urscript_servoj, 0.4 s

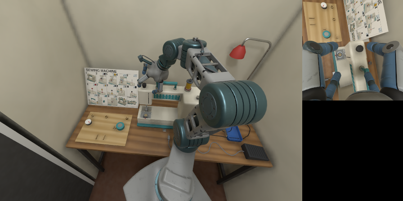R joints 48 -29 -24 123 -31 52 94, 502 -101 1094, 48 18 -86, 16 -98 -12, 100, tips 0 -60 157, 59 0 157, 0 59 157, -59 0 157. Torso joints 561. Base. Head -26 47. Camera 10 128 1532, 61 -30 -73, -44 -90 0
servoj([0.8301, -0.5148, -0.4213, 2.1514, -0.5453, 0.9001, 1.6441])
rq_move(96)
set_thumb([0.000, -0.060, 0.157])
set_index([0.059, 0.000, 0.157])
set_middle([0.000, 0.059, 0.157])
set_ring([-0.059, 0.000, 0.157])
set_torso([0.561])
set_base([0.000, 0.000, 0.0000])
set_head([-0.4545, 0.8260])

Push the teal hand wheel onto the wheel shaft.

servoj([0.6471, -0.5473, -0.4469, 2.4425, -0.4466, 0.5881, 1.7755])
rq_move(95)
set_thumb([0.000, -0.059, 0.157])
set_base([0.000, 0.000, 0.0003])
